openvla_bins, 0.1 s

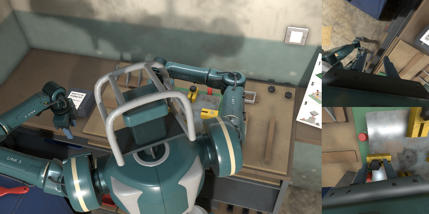R 9 -23 1579, 9 65 76, 99 5 -16, 44. L -337 86 1367, 9 65 75, 5 -76 65, 48. Base. Camera 1280, -9 -65 -76

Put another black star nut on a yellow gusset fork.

131 122 122 128 125 125 102 128 128 128 128 128 128 111 128 128 128
